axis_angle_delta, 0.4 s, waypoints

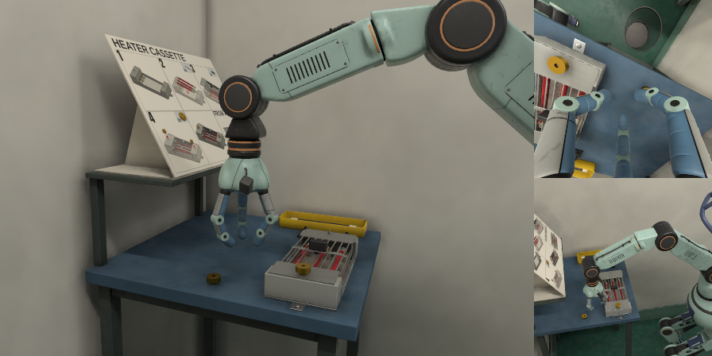R 559 105 104, -1 0 -100, 100 3 -1, 40, tips 0 -28 146, 24 13 147, -24 15 147. Base. Camera 215 718 345, 43 -88 -18, -90 -44 3

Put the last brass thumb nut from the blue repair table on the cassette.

position: 5.0 0.6 -1.9; rotation: 0.00 -0.01 1.00 46.3; gripper: 4.2; thumb: 0.0 0.0 0.0; index: 0.1 0.1 0.0; middle: -0.1 0.0 0.0
base: 0.0 0.0 0.0
